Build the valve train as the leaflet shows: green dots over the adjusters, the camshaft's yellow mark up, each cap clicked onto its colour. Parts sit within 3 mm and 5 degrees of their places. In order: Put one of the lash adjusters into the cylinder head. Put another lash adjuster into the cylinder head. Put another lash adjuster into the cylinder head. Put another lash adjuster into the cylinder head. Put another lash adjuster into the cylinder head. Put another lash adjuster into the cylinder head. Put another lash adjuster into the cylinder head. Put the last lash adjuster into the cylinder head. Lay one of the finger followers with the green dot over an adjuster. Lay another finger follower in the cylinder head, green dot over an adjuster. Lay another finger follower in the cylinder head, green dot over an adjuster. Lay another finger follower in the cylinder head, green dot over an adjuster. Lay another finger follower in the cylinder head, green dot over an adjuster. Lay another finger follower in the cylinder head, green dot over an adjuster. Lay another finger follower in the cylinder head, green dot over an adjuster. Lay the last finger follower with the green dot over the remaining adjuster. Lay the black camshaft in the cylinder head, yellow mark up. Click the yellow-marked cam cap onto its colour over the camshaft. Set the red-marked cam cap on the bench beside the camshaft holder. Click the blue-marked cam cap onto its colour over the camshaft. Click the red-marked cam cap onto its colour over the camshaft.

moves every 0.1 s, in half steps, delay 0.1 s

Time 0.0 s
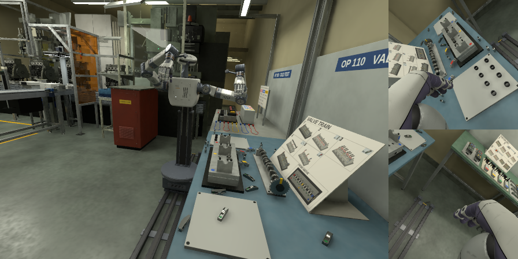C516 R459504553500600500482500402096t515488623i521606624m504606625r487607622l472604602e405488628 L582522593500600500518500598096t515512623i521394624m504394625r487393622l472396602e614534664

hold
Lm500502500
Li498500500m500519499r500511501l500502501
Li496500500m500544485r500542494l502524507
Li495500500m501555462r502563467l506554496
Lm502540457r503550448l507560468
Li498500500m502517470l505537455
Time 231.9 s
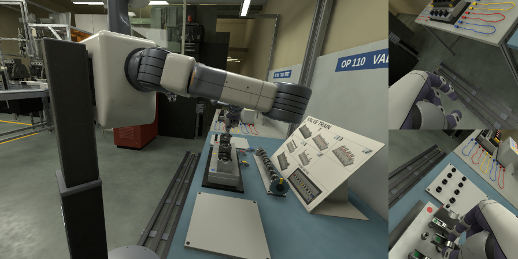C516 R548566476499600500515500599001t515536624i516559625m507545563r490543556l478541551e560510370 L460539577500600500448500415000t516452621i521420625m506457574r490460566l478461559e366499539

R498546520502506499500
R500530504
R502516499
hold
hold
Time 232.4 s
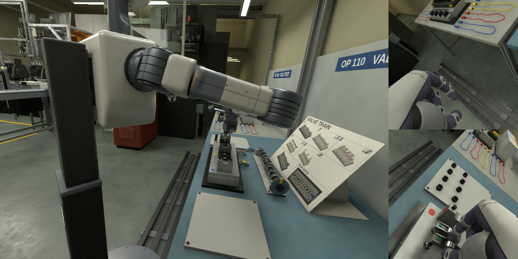C516 R548572478500600500517500598001t515536624i516559625m507545563r490543556l478541551e560514373 L460539577500600500448500415000t516452621i521420625m506457574r490460566l478461559e366499539

hold
hold
R500506500500504500500
R501512497502506499500
R499516498
R502516499
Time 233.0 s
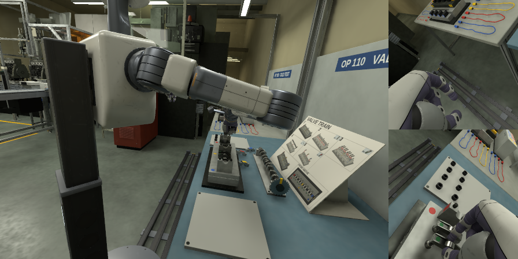C516 R548574478500600501520499598001t515536624i516559625m507545563r490543556l478541551e559515373 L460539577500600500448500415000t516452621i521420625m506457574r490460566l478461559e366499539

R500514500
R500510500
hold
R500502500
R500502500
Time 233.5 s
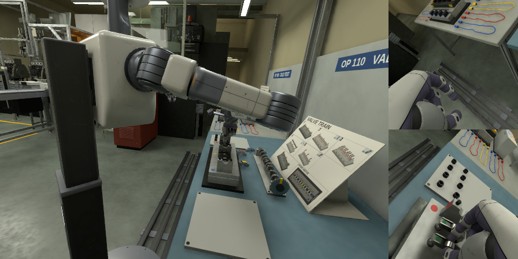C516 R548576478500600501520499598001t515536624i516559625m507545563r490543556l478541551e559516373 L460539577500600500448500415000t516452621i521420625m506457574r490460566l478461559e366499539

hold
hold
Rt502508497i501492497
Rt500503499i500497499
Rt500499500i500501500
Rt500497500i500503500
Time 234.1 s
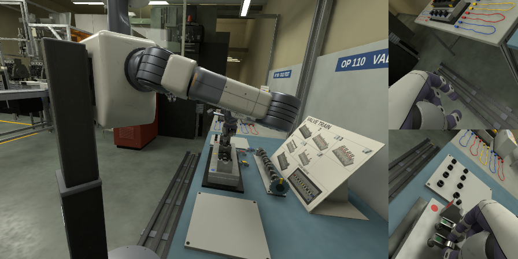C516 R548577478500600501520499598002t515535624i516560625m507545563r490543556l478541551e559516373 L460539577500600500448500415000t516452621i521420625m506457574r490460566l478461559e366499539

Rt500498500
hold
Rt500498500i500499500m500500502r500499502l500499501
R500496500i499499500m500500504r500499504l501497503
R500490500i499500500m500499504l500498505
R500484500m500499507r500499506
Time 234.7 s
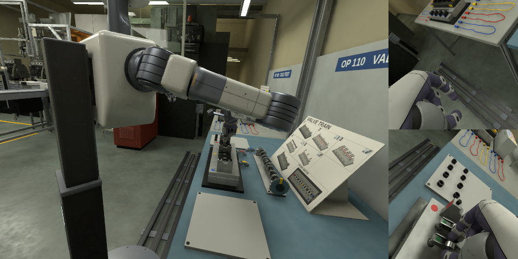C516 R548576478500600501520499598006t515532624i516562625m507544566r490542559l479539553e559516373 L460539577500600500448500415000t516452621i521420625m506457574r490460566l478461559e366499539

R500480500r500499505l500500502
R500482500m500501504r500499505l501500502
R500486500m500500502r500500502
R500492500m500500502r500500502l500500502
Rr500500501l500500502
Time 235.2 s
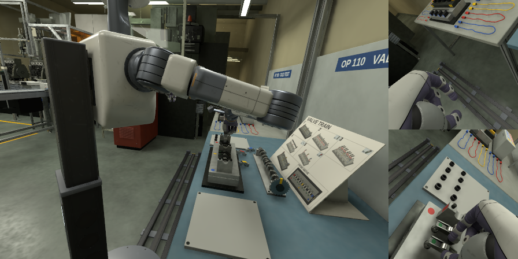C516 R548572478500600501520499598006t515532624i515562625m507543572r490541565l479539558e560514372 L460539577500600500448500415000t516452621i521420625m506457574r490460566l478461559e366499539

Rm499500502
hold
Rm500500501
R500494500
R500484500
R500470500
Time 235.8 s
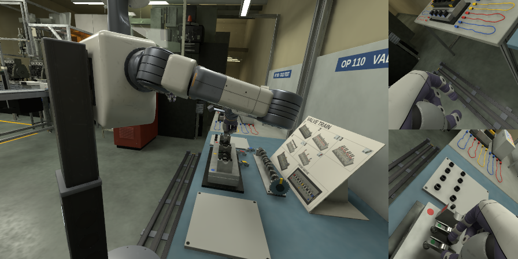C516 R548571478500600501520499598006t515532624i515562625m506543574r490540566l479539559e560514372 L460539577500600500448500415000t516452621i521420625m506457574r490460566l478461559e366499539

R500458500
R500456500
R500460500
R499474498
hold
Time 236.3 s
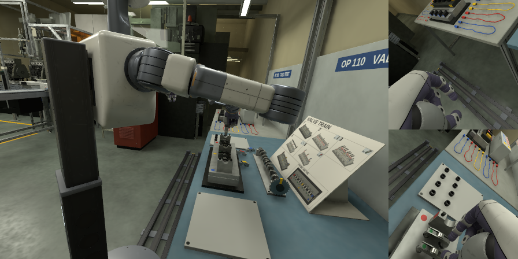C516 R548562478501600501520499598006t515532624i515562625m507543574r490540566l479539559e560511372 L460539577500600500448500415000t516452621i521420625m506457574r490460566l478461559e366499539

hold
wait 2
Rt500495501i500506502m499500504
Rt500482503i499521503m499504521
Rt500468501i505532501m498525542
Rt500465498i508532498m499550544
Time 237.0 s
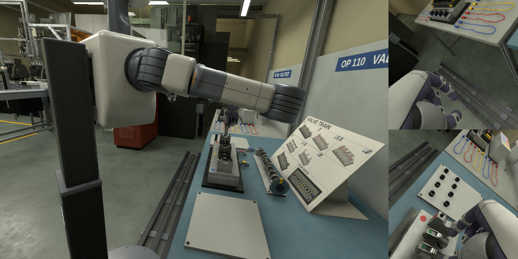C516 R548562478500600501520499598036t515514627i516583628m505548599r490540566l479539559e561510372 L460539577500600500448500415000t516452621i521420625m506457574r490460566l478461559e366499539

Rt500474496i507523496m500558526
Rt500486497i504512497m502534507
Rm502517500
hold
Rt500505501i501495501m500493500
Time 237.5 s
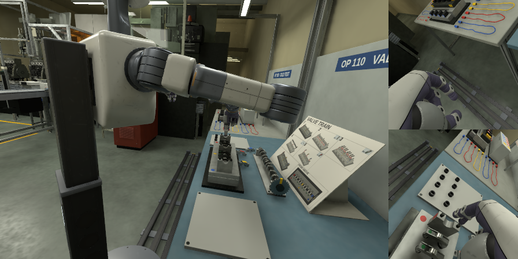C516 R548562478500600501520499598096t515488623i523606624m506604626r490540566l479539559e561510372 L460539577500600500448500415000t516452621i521420625m506457574r490460566l478461559e366499539

R503494498500498500500t500511501i500488501m500489499
R509490492500494500500t500515501i500487501m500489500
R522486482500486500500t500513500i500489500m500488500
R534490471500478500500t500512500i500489500m500488500e500478465
R544492460500468500500t500512500i500489500m500488500
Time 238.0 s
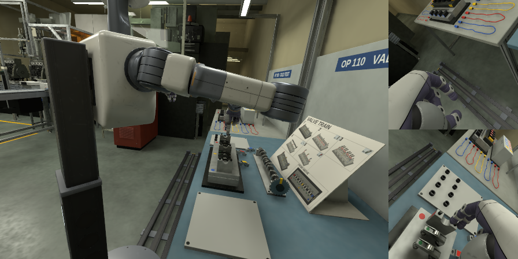C516 R551560475500600501512499599066t515506624i523588626m506586625r490540566l479539559e561508368 L460539577500600500448500415000t516452621i521420625m506457574r490460566l478461559e366499539

R553496452498460501500t500506500i500491500m500495500
R557500448498450501500t500504500i500496500m500496500
R561502446498444501500t500499500i500500499m500499500
R559504447500442500500t500504500i500498500m500496500r500500499l500500499
R558502449500440500500t500502500m500499500r499500500l500500501
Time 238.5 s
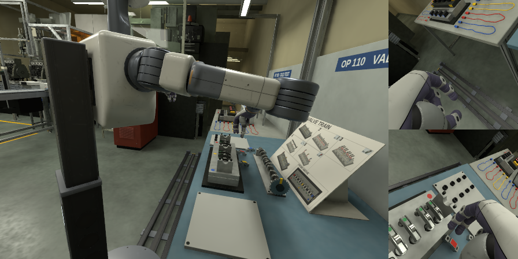C516 R563559464500600500477500597052t515513624i523580625m506580625r490540566l479539559e560506361 L460539577500600500448500415000t516452621i521420625m506457574r490460566l478461559e366499538

R557506450500440500500t500504500m500498500r500500499l501500500
R555508451500440500500t499500500m500501500r500500501l500500501
R555510451499440498500t500499500
R555512451499440498500t500499500
R555516451499440498500
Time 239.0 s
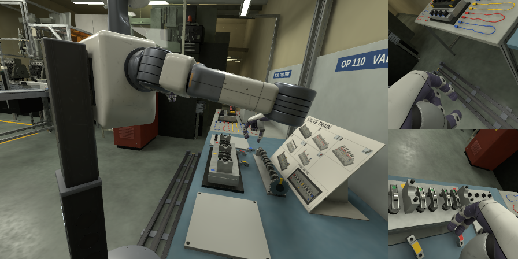C516 R578561451500600500430500572048t515515624i523578626m506579625r490540567l478539560e560509364 L460539577500600500448500415000t516452621i521420625m506457574r490460566l478461559e366499539

R557524450497440499500r500500499e504502551
R557532450497440499500e504500558
R553540452499442498500e503502561
R544550460499450498500
R532556472499458498500
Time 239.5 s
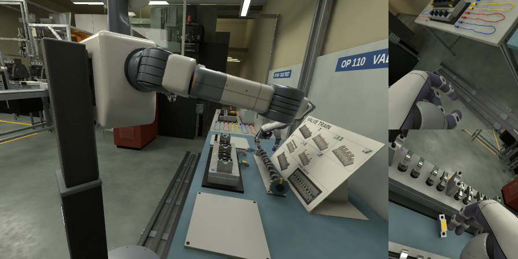C516 R590569439500600501405499533048t515515624i523578626m506579625r490540566l478539560e561510377 L460539577500600500448500415000t516452621i521420625m506457574r490460566l478461559e366499539

R518554483496470498500
R509544492498480497500
R503528498499490498500
R502516499
R500506500
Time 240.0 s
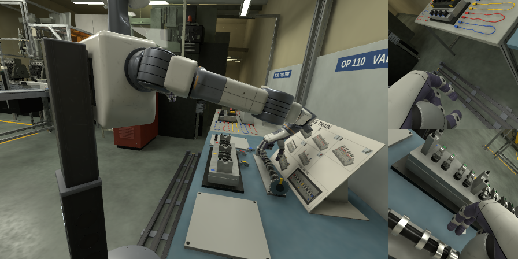C516 R593578437500600500401500517048t515515624i523578626m506579625r490540566l478539560e560514384 L460539577500600500448500415000t516452621i521420625m506457574r490460566l478461559e366499539

hold
hold
hold
R501516502
R501530502
R501540502
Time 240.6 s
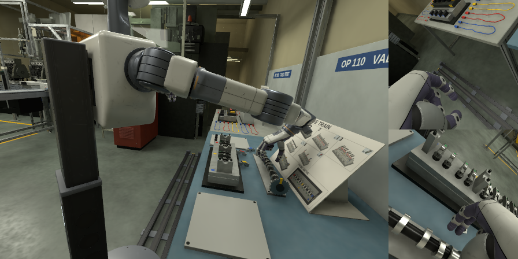C516 R593581437501600500402501517048t515515624i523578626m506579625r490540566l478539560e559515386 L460539577500600500448500415000t516452621i521420625m506457574r490460566l478461559e366499539

R501538502
R500530500
R500522500
R500512500
R500508500
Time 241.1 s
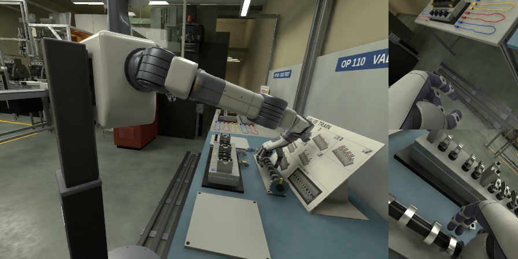C516 R593588437500600500402500517048t515515624i523578626m506579625r490540566l478539560e558518389 L460539577500600500448500415000t516452621i521420625m506457574r490460566l478461559e366499539

hold
hold
hold
Rt500506500i500494500m500494500
Rt500512500i500488500m500488500
Rt500512500i500487500m500488500
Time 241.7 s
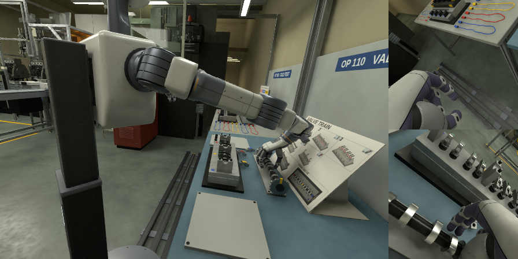C516 R593588437501600500402501517037t515520625i523572626m506573625r490540566l478539560e558518389 L460539577500600500448500415000t516452621i521420625m506457574r490460566l478461559e366499539

Rt500511500i500487500m500488500
Rt500510500i500494500m500495500
Rt500498500i500499499
Rt501514495i499490496m500494497r500500499l501500499
Rt503528489i498483494m499488494r500500497l501500497
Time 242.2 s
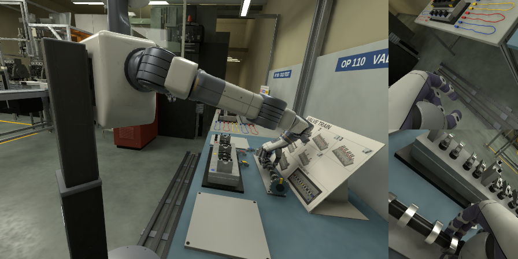C516 R593588437501600500402501517023t515527625i524565626m506564625r490540566l479539560e558518389 L460539577500600500448500415000t516452621i521420625m506457574r490460566l478461559e366499539

Rt505538483i497478492m499483492
R499492503t505536484i496478492m499486494r500500497l501500497
R499484503i495477492r500500497l501500497
R499468503
R498454504t506535484i496477491r500500497l500500498
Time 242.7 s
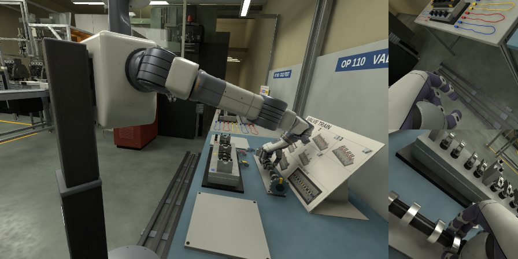C516 R593589437500600500402500517017t514530624i523564626m506560624r490540561l479539555e558519389 L461539577500600500448500415000t516452621i521420625m506457574r490460566l478461559e366499538

R497434502t505534485i498478492m499486493l500500498
R496410500t505532486i499479492m499487493r500501497l500501498e514464476
R495396499t505530487l500501498e514458473
R494390501t505529488i497481493m500488494e512454472
R489390502t505527489i496486495r499501499l500501499e513452474
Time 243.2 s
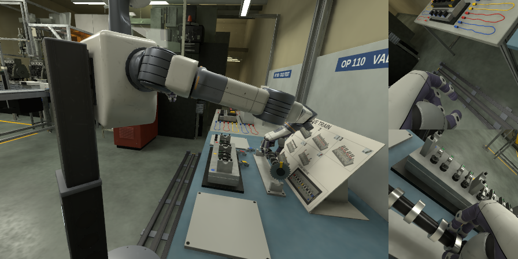C516 R593573437501600500401501517015t513531624i525561626m504561625r490541558l479540552e560513384 L461539577500600500448500415000t516452621i521420625m506457574r490460566l478461559e366499539

R489384502t504526490i496486495m501488494r499501499e510452478
R487378501t504525490m501489494l500501499e506454478
R482376501r500501499l500501499e506452483
R478378502t503524491e505448485
R473380502t503523491r500501499
